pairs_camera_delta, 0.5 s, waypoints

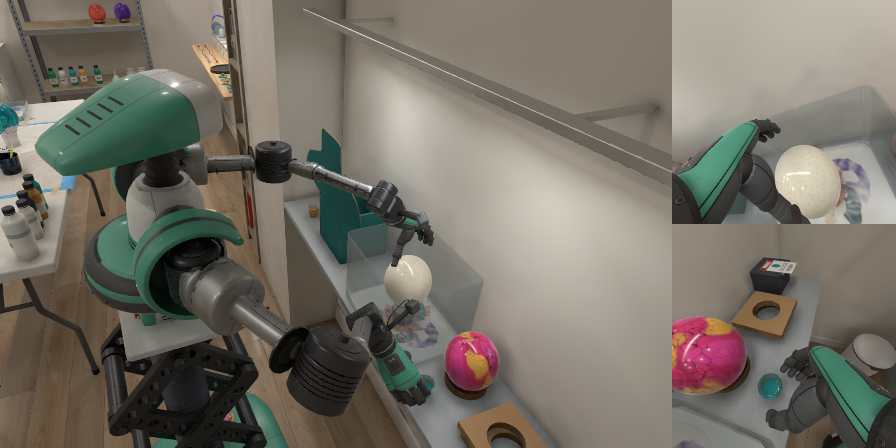R 188 357 1037, 40 45 80, 36 72 -59, 58, tips 15 10 124, 21 83 126, 4 83 125, -12 84 122, -28 86 109. L 199 76 1156, 4 87 50, -73 37 -58, 96, tips 15 24 116, 21 -116 118, 4 -117 119, -13 -116 116, -28 -114 95. Base. Camera 936, 2 -84 -55

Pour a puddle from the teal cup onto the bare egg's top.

R: position x=+21 y=+24 z=+21 grip=-1 thumb thumb_x=+0 thumb_y=+0 thumb_z=+1 index index_x=+0 index_y=+0 index_z=+0 middle middle_x=+0 middle_y=+1 middle_z=+0 little little_x=+0 little_y=+0 little_z=+0 | L: position x=+1 y=-2 z=-1 grip=-3 thumb thumb_x=+0 thumb_y=-13 thumb_z=+7 index index_x=+0 index_y=+21 index_z=+7 middle middle_x=+0 middle_y=+23 middle_z=+6 ring ring_x=+0 ring_y=+23 ring_z=+5 little little_x=+0 little_y=+17 little_z=+11 | base forward=+0 left=+0 turn_left=+0.0
